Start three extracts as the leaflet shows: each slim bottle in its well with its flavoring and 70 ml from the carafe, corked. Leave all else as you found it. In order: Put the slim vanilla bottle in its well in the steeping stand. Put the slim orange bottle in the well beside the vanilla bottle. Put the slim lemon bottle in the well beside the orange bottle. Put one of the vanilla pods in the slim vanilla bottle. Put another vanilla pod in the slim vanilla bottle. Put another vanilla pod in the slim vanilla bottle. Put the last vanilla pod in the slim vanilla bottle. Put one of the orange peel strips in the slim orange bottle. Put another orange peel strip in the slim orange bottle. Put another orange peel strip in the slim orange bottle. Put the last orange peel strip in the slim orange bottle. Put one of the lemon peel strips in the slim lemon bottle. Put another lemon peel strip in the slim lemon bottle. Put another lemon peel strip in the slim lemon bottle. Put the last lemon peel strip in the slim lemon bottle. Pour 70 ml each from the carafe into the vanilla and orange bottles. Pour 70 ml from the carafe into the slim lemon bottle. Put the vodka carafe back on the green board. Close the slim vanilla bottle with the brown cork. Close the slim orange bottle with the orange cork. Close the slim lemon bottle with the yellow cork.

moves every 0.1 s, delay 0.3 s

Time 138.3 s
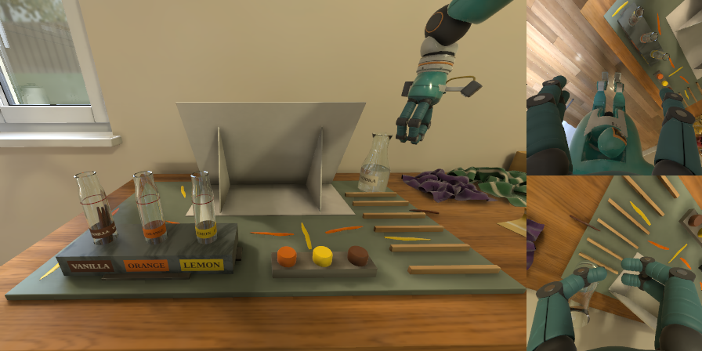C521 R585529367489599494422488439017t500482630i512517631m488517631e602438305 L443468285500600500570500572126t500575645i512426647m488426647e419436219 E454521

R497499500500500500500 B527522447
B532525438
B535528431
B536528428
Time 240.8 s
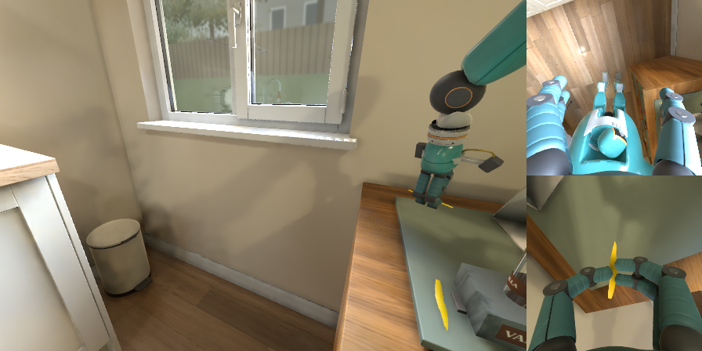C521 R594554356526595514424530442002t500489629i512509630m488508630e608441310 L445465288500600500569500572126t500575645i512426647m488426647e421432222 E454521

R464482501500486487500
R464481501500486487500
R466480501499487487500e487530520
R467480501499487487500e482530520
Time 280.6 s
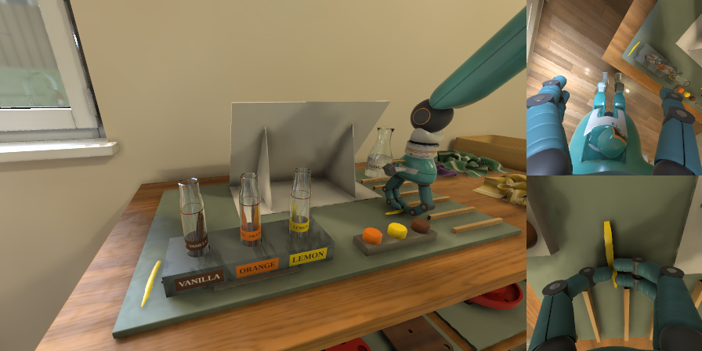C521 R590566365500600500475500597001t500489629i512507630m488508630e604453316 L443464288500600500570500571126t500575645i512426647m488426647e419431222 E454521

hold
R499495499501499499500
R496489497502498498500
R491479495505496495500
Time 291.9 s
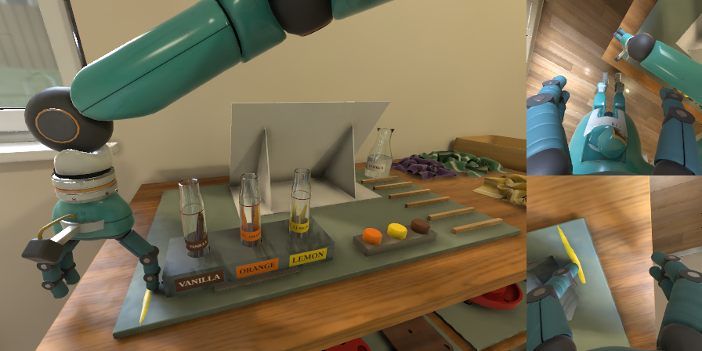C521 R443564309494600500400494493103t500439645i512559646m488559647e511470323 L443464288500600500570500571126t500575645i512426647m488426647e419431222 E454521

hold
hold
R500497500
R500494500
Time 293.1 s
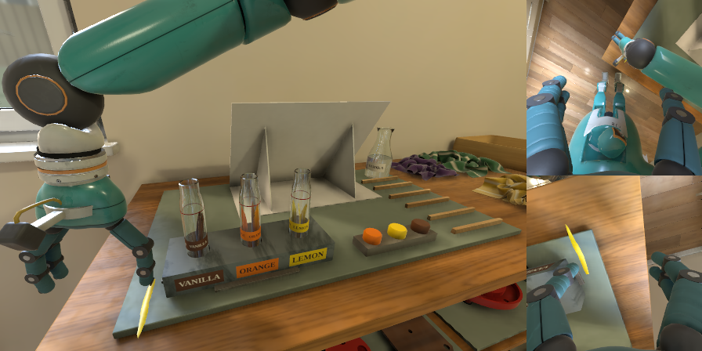C521 R444557307493600499401493493102t500440646i512559646m488559647e512465324 L443464288500600500570500571126t500575645i512426647m488426647e419431222 E454521

R500500500t500509500i500491500m500491500
R501499500t500512500i500488500m500488500
R501496500500499500500i500488500m500488500
R502495499t500506500i500488495m500488495
R503494499500499499500t500504500i500488490m500488490
R503494499t500505499i500486485m500486485
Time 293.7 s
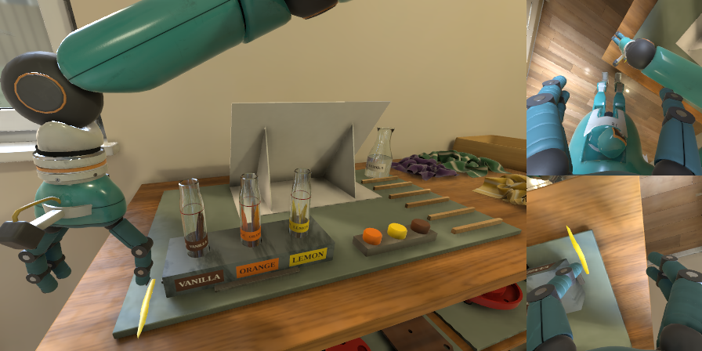C521 R444557307493600499401493493084t500449646i512550646m488550647e513465324 L443464288500600500570500571126t500575645i512426647m488426647e419431222 E454521

R504494498500500499500t500507494i500488489m500488489
R505495498500500499500t500508491i500489494m500489494
R506496498500499499500t500510487i500490498m500490498
R506497497t500511489i500494499m500494499
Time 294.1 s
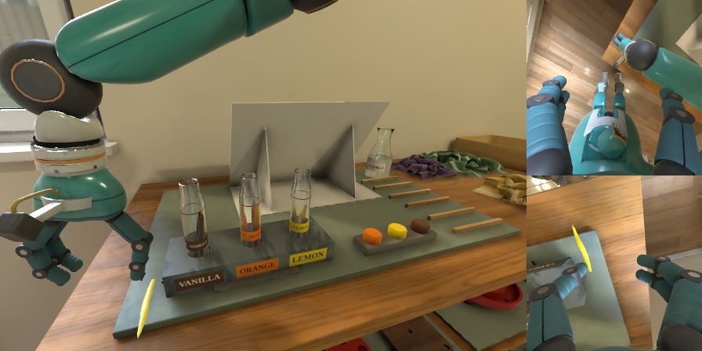C521 R445554306494600499401494491061t500455645i512533634m488533634e514463325 L443464288500600500570500571126t500575645i512426647m488426647e419431222 E454521

R507498497499499499500t500509493i500495500m500495500
R507499497499499499500t500507497i500495500m500495500
R508499497500498499500t500505499
R508500497t500505500
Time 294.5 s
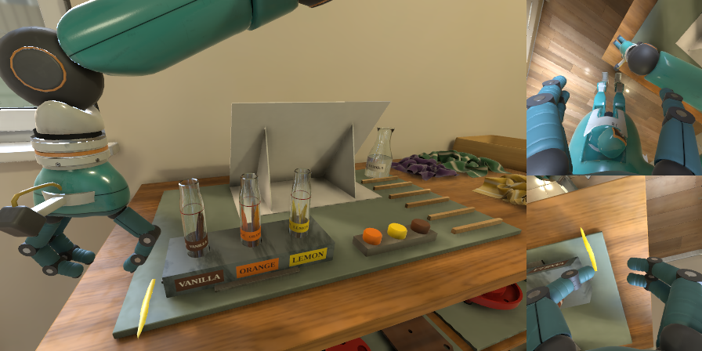C521 R448552305495600499401495490037t500468631i512523631m488523631e515461326 L443464288500600500570500571126t500575645i512426647m488426647e419431222 E454521

R507500497500499499500t500503500i500500499m500500499
R507500497499499499500t500504499i500499499m500499499e501496500
R507500498500498499500t500503500i500499500m500499500
R508500497500498499500t500501500m500499500
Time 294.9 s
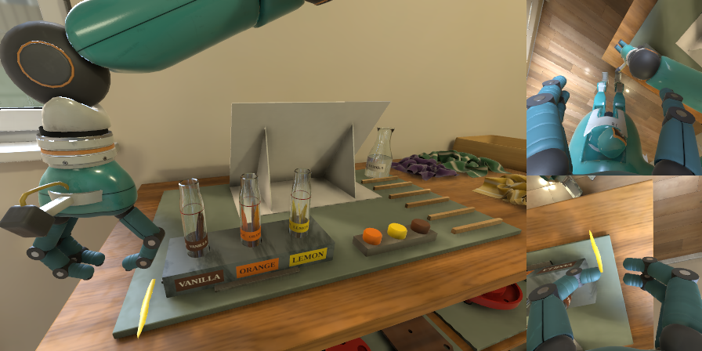C521 R451552304496600498401496488026t500475629i512519631m488519631e517461326 L443464288500600500570500571126t500575645i512426647m488426647e419431222 E454521

R508501497500498499500t500503500i500497500m500498500
R507501498500498500500t500501500i500499500m500500501
R507501498500497500500t500502500i500501500
R507502498500497500500m500501500
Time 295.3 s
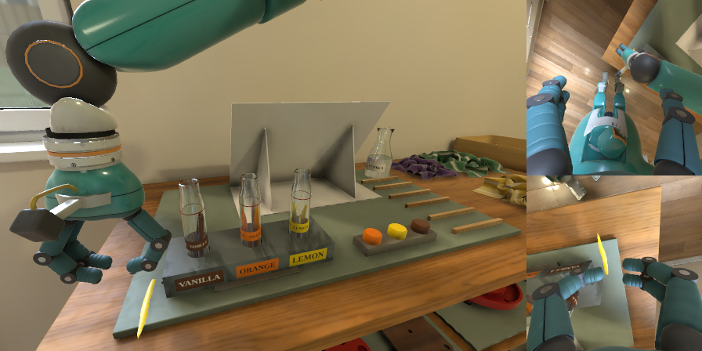C521 R454552302498600498401497486023t500478629i512518630m488518630e518459327 L443464288500600500570500571126t500575645i512426647m488426647e419431222 E454521

R506502499500498500500
R505502500500498499500
R505503500501497499500
R504504500
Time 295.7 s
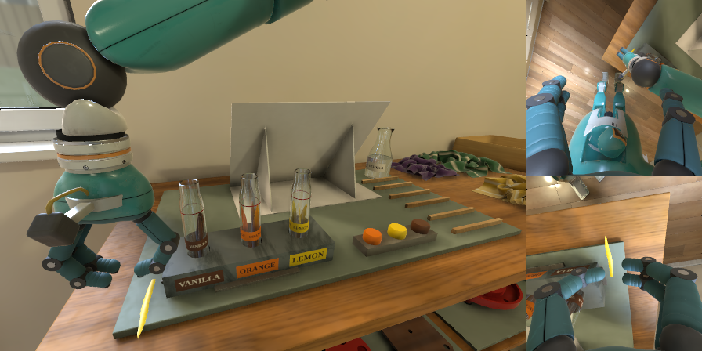C521 R457553301498600498402497482021t500480629i512518630m488518631e520459328 L443464288500600500570500571126t500575645i512426647m488426647e419431222 E454521

R502506500501498499500
R501507501
R501507501
R501506501
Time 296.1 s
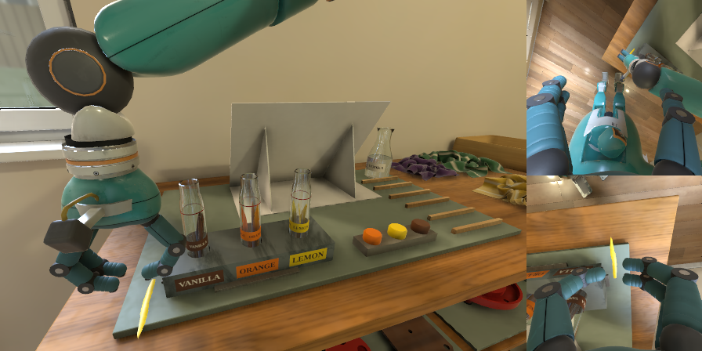C521 R459554302499600499402499479021t500480629i512518630m488518630e520460328 L443464288500600500570500571126t500575645i512426647m488426647e419431222 E454521

R500504500
R500502500
hold
hold
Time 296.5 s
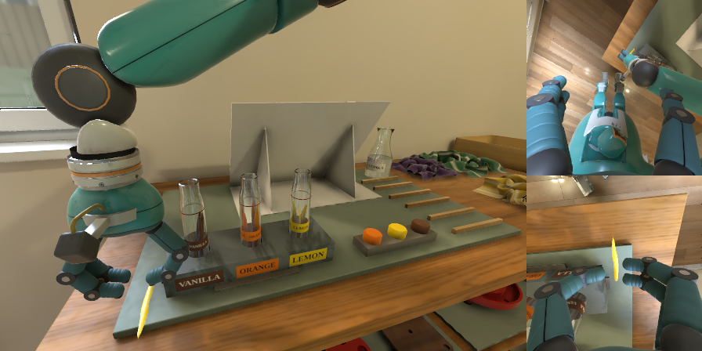C521 R460557302500600499403499478021t500480629i512518630m488518630e519462328 L443464288500600500570500571126t500575645i512426647m488426647e419431222 E454521

hold
R500504500
R500509500501499499500
R500516500
R500521500500499500500
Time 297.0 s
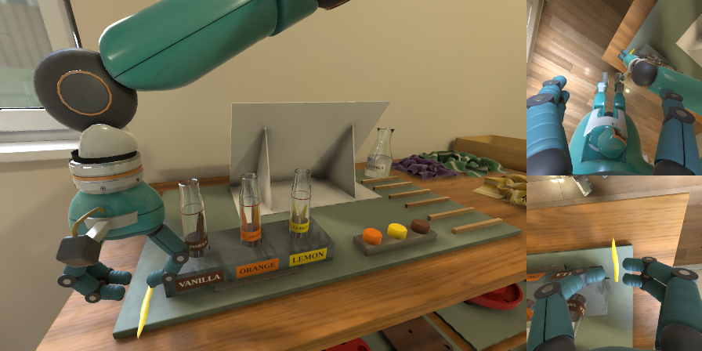C521 R460557302500600499402499478021t500480629i512518630m488518630e519462328 L443464288500600500570500571126t500575645i512426647m488426647e419431222 E454521

R500521500500499500500
R500517500
R500512500e496505498
R500507500
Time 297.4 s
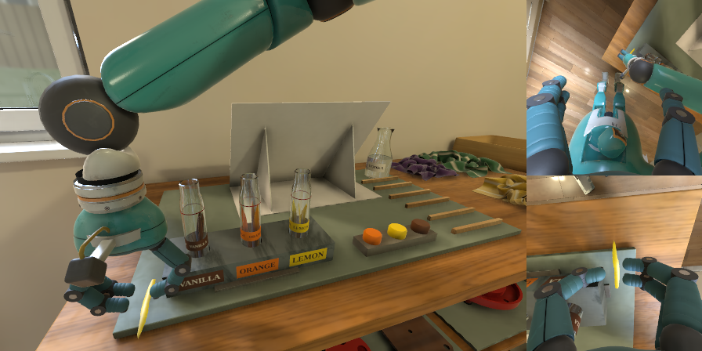C521 R460565302501600500403501477021t500480629i512518630m488518630e517467327 L443464288500600500570500571126t500575645i512426647m488426647e419431222 E454521

R500503500
hold
hold
hold
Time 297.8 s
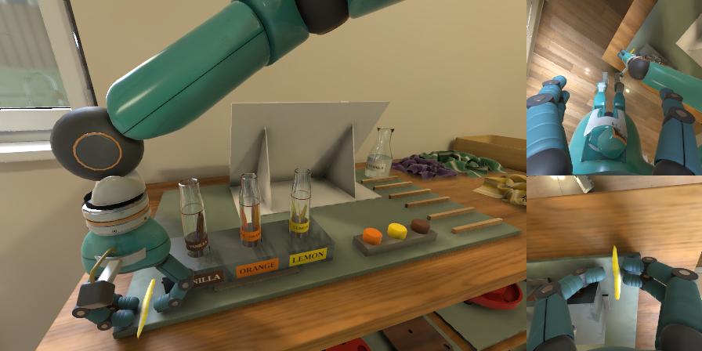C521 R460569302501600500403501476021t500480629i512518630m488518630e516469326 L443464288500600500570500571126t500575645i512426647m488426647e419431222 E454521

R500502500
R500504500t500504500i500496500m500496500
Rt500505500i500495500m500495500
Rt500504501
Rt500503501i500496501m500496501
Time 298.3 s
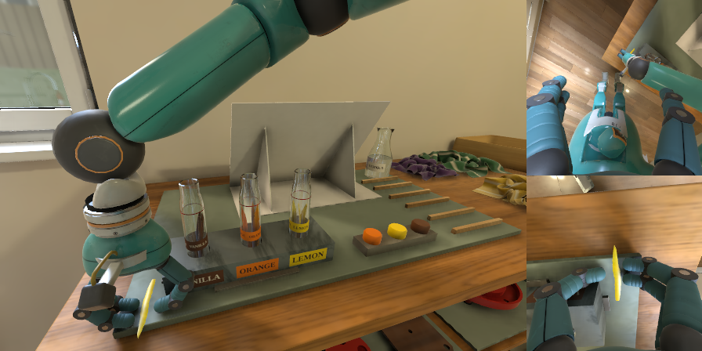C521 R460570302500600500403500476020t500481629i512518630m488517630e516469326 L443464288500600500570500571126t500575645i512426647m488426647e419431222 E454521

Rt500502501i500496501m500496501
Rt500503501i500496501m500496501
Ri500495500m500495500
Rt500503500i500495500m500495500
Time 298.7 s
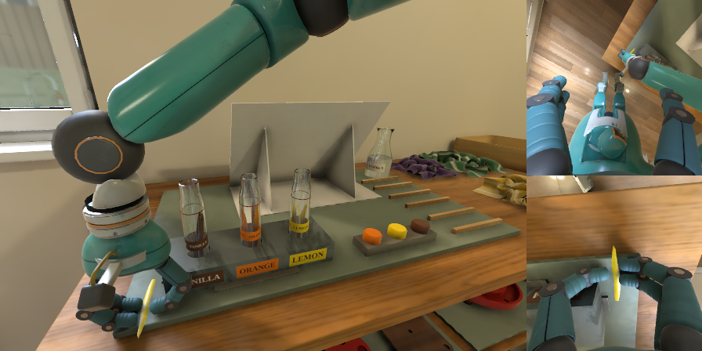C521 R460570302500600500403500476010t500486629i512512630m488512630e516469326 L443464288500600500570500571126t500575645i512426647m488426647e419431222 E454521

Rt500504500i500495500m500495500
Ri500496501
Rt500500499i500500499m500500499
R501504500t500502498i500499498m500498498
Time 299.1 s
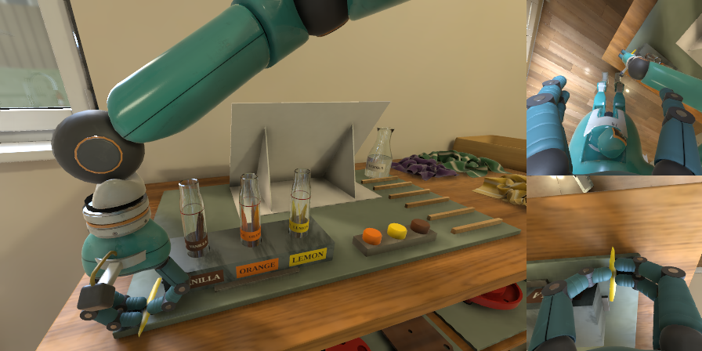C521 R460570302500600500403500476002t500488629i512507630m488507630e516469326 L443464288500600500570500571126t500575645i512426647m488426647e419431222 E454521

R501503500
R501500500i500498500m500497500
R501496500
R500490500
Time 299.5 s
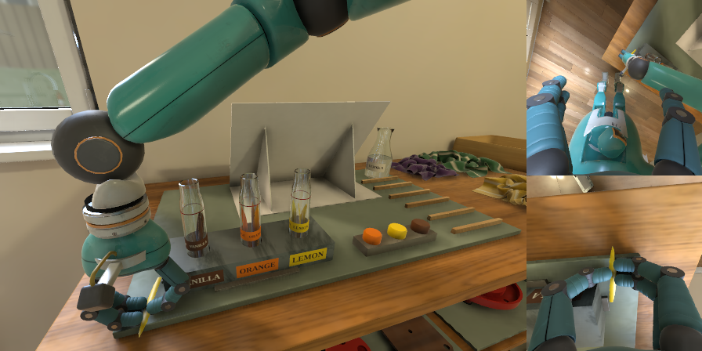C521 R460570302500600500403500476002t500488628i512507630m488507630e516469326 L443464288500600500570500571126t500575645i512426647m488426647e419431222 E454521

R500487500
R500491500
R500497500
hold
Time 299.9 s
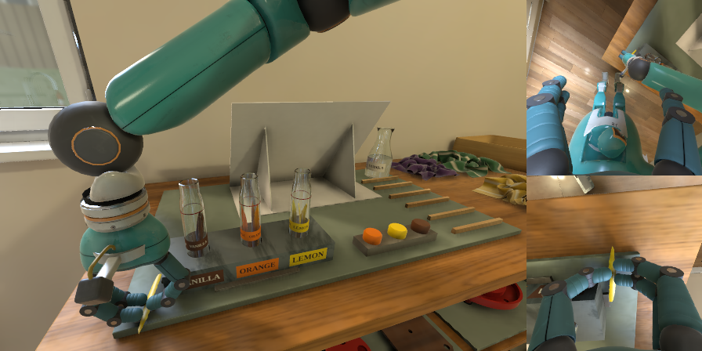C521 R460566302500600500403500476001t500488629i512507630m488507631e517467327 L443464288500600500570500571126t500575645i512426647m488426647e419431222 E454521

hold
R501495499501498499500
R503489498502496499500
R507480496504492497500
R511472494505489496500
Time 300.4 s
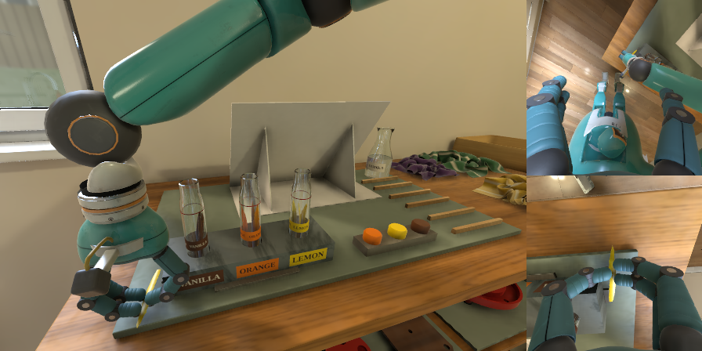C521 R460565302501600500403501476001t500488629i512507630m488507631e517466327 L443464288500600500570500571126t500575645i512426647m488426647e419431222 E454521

R515468492506487495500e499471496
R520467491507485493500
R524469490507484492500
R526471490506484492500
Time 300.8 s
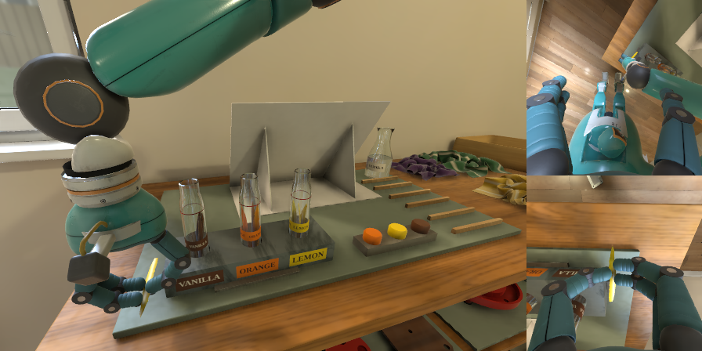C521 R463555300504600507407507464001t500488629i512507630m488507631e517457326 L443464288500600500570500571126t500575645i512426647m488426647e419431222 E454521

R527472492506484491500
R528472494506484490500
R528474495506485490500
R528475497505485489500e503477493
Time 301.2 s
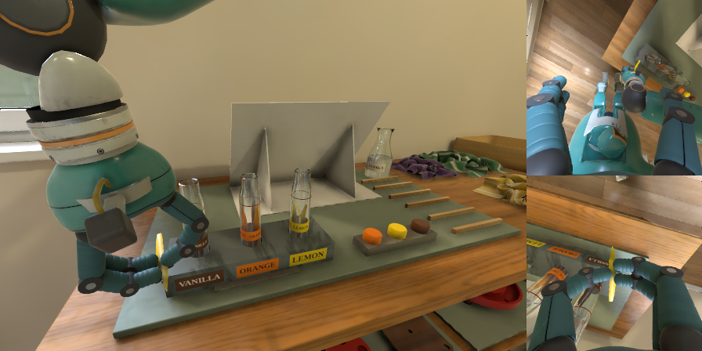C521 R474542296513597519420521444001t500488629i512507630m488507631e518446324 L443464288500600500570500571126t500575645i512426647m488426647e419431222 E454521

R528475501505486488500
R527476504504486488500
R525477506504486487500
R524479508503487487500t500503499m500497497
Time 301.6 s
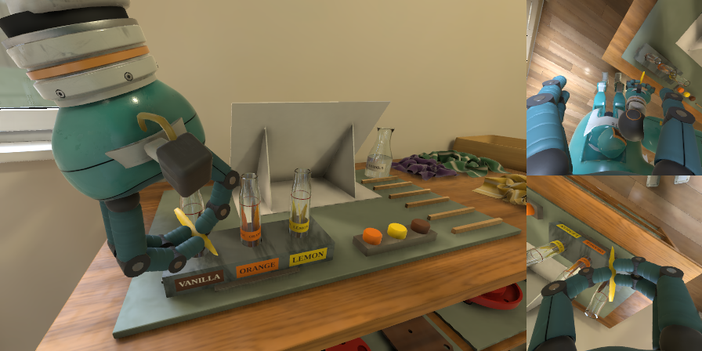C521 R486530295521593530439537430001t500488629i512507630m488507631e520436321 L443464288500600500570500571126t500575645i512426647m488426647e419431222 E454521

R522480510503487486500
R519482512502487486500
R517484514502488486500
R516487515502489485500
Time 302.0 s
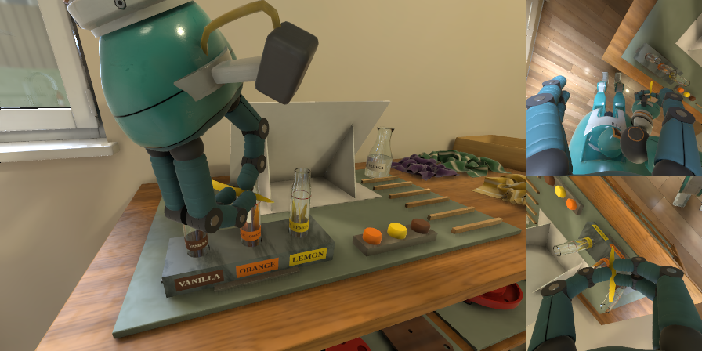C521 R497519297531586540463549421001t500488629i512507630m488507630e524430320 L443464288500600500570500571126t500575645i512426647m488426647e419431222 E454521

R514488515501488484500
R511490516501489485500
R510491516501489485500e500493496
R509493516500489485500e497487491
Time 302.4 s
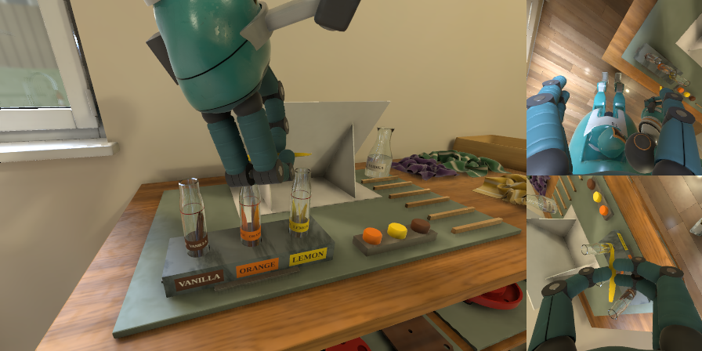C521 R505512304541577548490556418001t500488629i512507630m488507630e527428320 L443464288500600500570500571126t500575645i512426647m488426647e419431222 E454521

R508494516500489484500e495491492
R508496515500490484500e494499497
R507496516499490484500e492495492
R506499516499490484500e491495493
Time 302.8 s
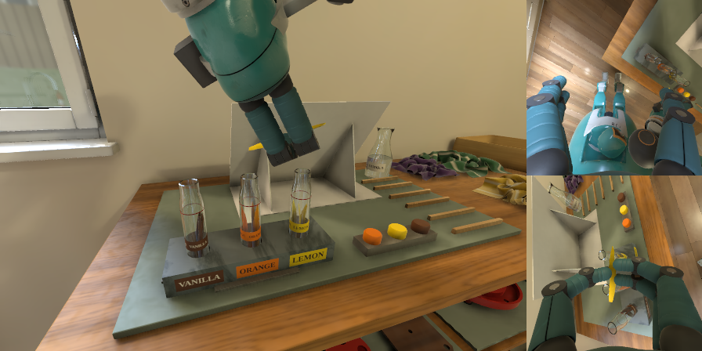C521 R510508311549567555517555418001t500488629i512507630m488507630e526425318 L443464288500600500570500571126t500575645i512426647m488426647e419431222 E454521

R505498515499491484500e491500495
R506500515499491483500
R505501516499491483500
R505503516499492483500
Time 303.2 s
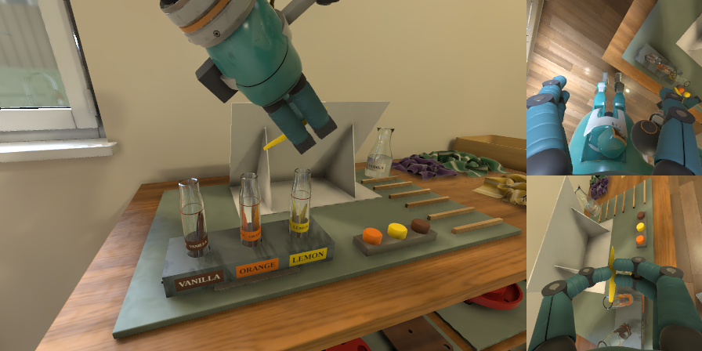C521 R514507318557554562544544422001t500488629i512507630m488507630e523424316 L443464288500600500570500571126t500575645i512426647m488426647e419431222 E454521

R505504516499492483500
R504504516498493483500
R505506517498494483500
R505506517498494483500
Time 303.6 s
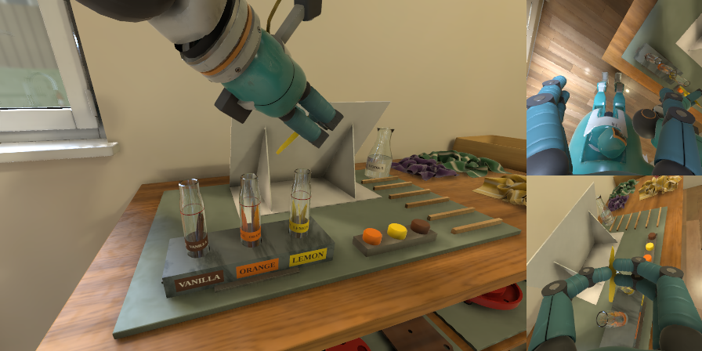C521 R516507325561542568561531427001t500488629i512507630m488507630e519428316 L443464288500600500570500571126t500575645i512426647m488426647e419431222 E454521

R504507516498494484500
R503506514499495487500
R503505510499497490500
R501503506499498494500
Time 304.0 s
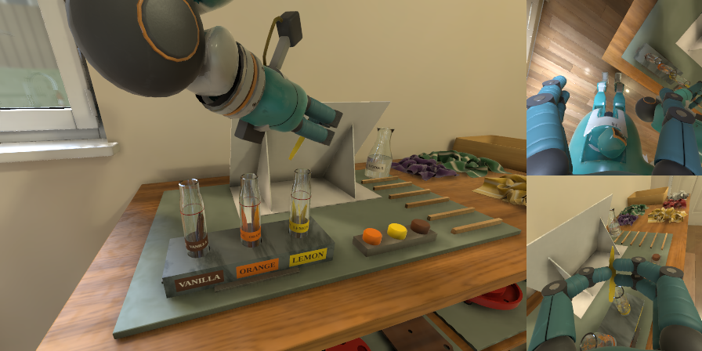C521 R518509332564528572572510432001t500488629i512507630m488507630e516434318 L443464288500600500570500571126t500575645i512426647m488426647e419431222 E454521

R501501503
Rm500498499
R500500500
hold
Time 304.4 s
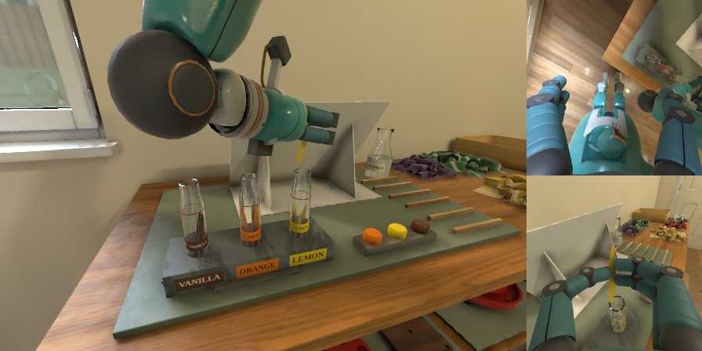C521 R519511336564521574576499435001t500488629i512507630m488507630e514436318 L443464288500600500570500571126t500575645i512426647m488426647e419431222 E454521

hold
R502502499
R503504498
R504508497
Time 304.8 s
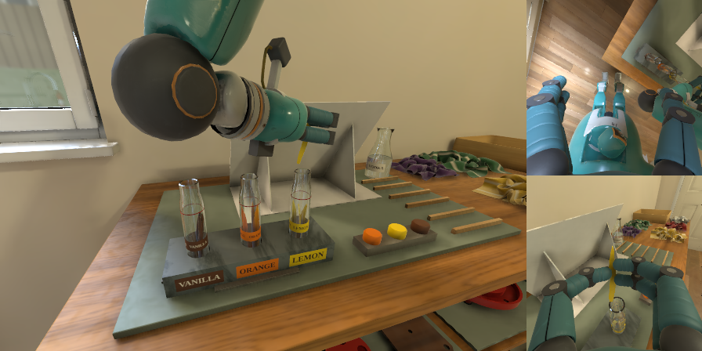C521 R519511336564521574576500435001t500488629i512507630m488507630e514436318 L443464288500600500570500571126t500575645i512426647m488426647e419431222 E454521

R504513496
R502517497
R499518499
R498514499
